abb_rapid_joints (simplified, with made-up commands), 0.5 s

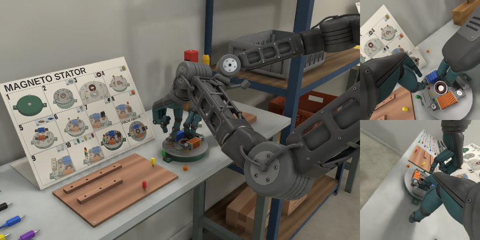R joints 73 11 -95 57 106 -43 -43, 604 65 39, 1 2 -100, 21 98 2, 86, tips 15 -4 125, 24 97 125, 6 97 126, -10 40 66. L joints 32 18 -27 87 16 -75 23, 647 177 72, 0 0 -100, -100 5 0, 9, tips 15 -29 124, 15 -64 125, 6 -43 74, -10 -40 66. Torso joints 405. Base. Camera 19 872 529, 59 -70 -41, -76 -65 1
T_ROB_R: MoveAbsJ [73.2,10.6,-95.3,57.3,106.2,-42.5,-43.4], v10, fine, tool0;
T_ROB_R: g_MoveTo 85.9;
T_ROB_R: Set_thumb [15.2,-4.0,124.5];
T_ROB_R: Set_index [23.6,97.0,125.3];
T_ROB_R: Set_middle [6.3,96.8,125.8];
T_ROB_R: Set_ring [-10.0,40.3,65.6];
T_ROB_L: MoveAbsJ [32.5,18.1,-27.3,87.5,16.1,-74.7,23.4], v10, fine, tool0;
T_ROB_L: g_MoveTo 9.4;
T_ROB_L: Set_thumb [15.1,-29.3,124.2];
T_ROB_L: Set_index [15.1,-63.9,125.3];
T_ROB_L: Set_middle [6.1,-43.4,74.5];
T_ROB_L: Set_ring [-9.9,-40.2,65.7];
Set_torso [405.3];
Set_base [0.0,0.0,0.0];

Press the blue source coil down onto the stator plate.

T_ROB_R: MoveAbsJ [73.2,10.1,-95.9,56.6,105.9,-43.2,-42.8], v10, fine, tool0;
T_ROB_R: g_MoveTo 84.5;
T_ROB_R: Set_thumb [15.2,-4.0,124.4];
T_ROB_R: Set_index [24.1,97.2,125.3];
T_ROB_R: Set_middle [6.1,95.3,126.2];
T_ROB_R: Set_ring [-10.0,40.3,65.9];
T_ROB_L: MoveAbsJ [32.4,18.0,-27.4,87.4,16.0,-74.5,23.5], v10, fine, tool0;
T_ROB_L: g_MoveTo 9.3;
T_ROB_L: Set_thumb [15.2,-29.2,124.2];
T_ROB_L: Set_index [15.5,-64.2,124.8];
T_ROB_L: Set_middle [6.1,-43.3,74.5];
T_ROB_L: Set_ring [-9.9,-40.2,65.8];
